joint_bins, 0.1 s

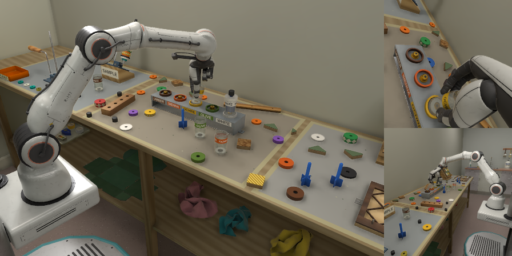R joints 12 33 69 17 71 -92, 764 -22 926, 2 0 -100, 69 72 1, 34, tips 22 38 176, 34 90 177, 8 98 178, -15 61 79, -31 59 72. Torso joints 375. Base. Camera -229 -932 1518, 63 59 -50, 69 -73 1

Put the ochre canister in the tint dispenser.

127 118 144 139 110 122 36 128 128 128 128 128 128 128 128 128 128 128 128 128 128 128 128 128 128 128
